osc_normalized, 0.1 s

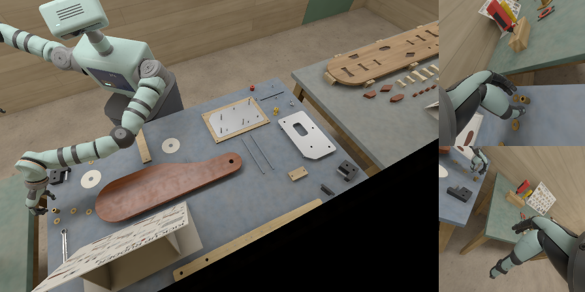R 462 -355 192, 0 0 -100, 98 20 0, 81, tips 13 -10 103, 18 89 104, 3 90 105. L 686 -2 65, -1 1 -100, -100 7 1, 34, tips 13 -16 104, 20 -62 105, 5 -63 105. Base. Camera 696 718 845, -49 -17 -85, -29 96 -3

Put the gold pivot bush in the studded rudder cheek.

[0.000, 0.000, 0.000, 0.000, 0.000, 0.000, -1.00, 0.000, 0.000, 0.000, 0.000, 0.000, 0.000, 0.000, 0.000, 0.000, 0.000, 0.000, 0.000, 0.000, 0.000, 0.000, 0.16, 0.000, 0.000, 0.000, 0.000, 0.000, 0.000, 0.000, 0.000, 0.000, 0.000, 0.000, 0.000]
